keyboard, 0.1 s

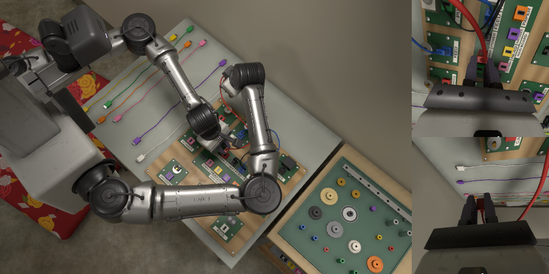R 90 1012 560, -22 91 36, -66 13 -74, 17. L 67 1103 374, 39 90 -18, -66 14 -74, 17. Base. Camera 1185, 1 94 35, 100 -1 0

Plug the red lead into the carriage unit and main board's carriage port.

R> x17 L> f1 x17
